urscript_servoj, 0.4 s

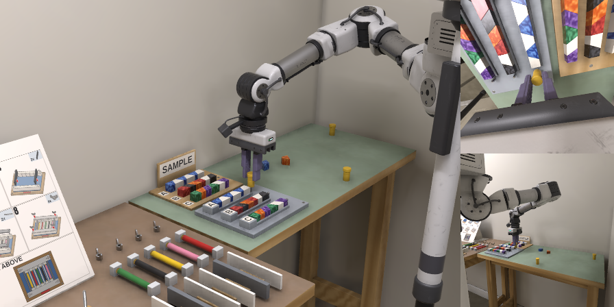R joints 21 104 -106 115 -84 70 -13, 609 246 61, 0 0 -100, 97 25 0, 21. Torso joints 627. Base. Camera -589 1162 701, 76 -54 -36, -57 -82 1
servoj([0.3661, 1.8069, -1.8440, 2.0095, -1.4650, 1.2291, -0.2314])
rq_move(207)
set_torso([0.627])
set_base([0.000, 0.000, 0.0000])

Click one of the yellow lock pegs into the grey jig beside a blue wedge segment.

servoj([0.3636, 1.8025, -1.8498, 2.0076, -1.4710, 1.2257, -0.2299])
rq_move(213)
set_base([0.000, 0.000, -0.0001])
